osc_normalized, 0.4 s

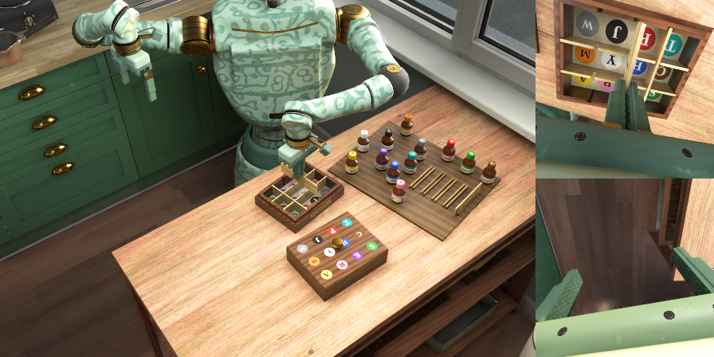R 362 -393 329, -1 1 -100, 74 67 0, 110. L 522 28 107, 0 1 -100, 65 -76 -1, 2. Base. Camera 1656 -99 1237, -71 2 -71, 7 100 -4

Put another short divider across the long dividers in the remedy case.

[0.000, 0.000, 0.000, 0.000, 0.000, 0.000, -1.00, 0.008, 0.016, -0.158, 0.002, 0.003, -0.018, 1.00, 0.000, 0.000, 0.000]
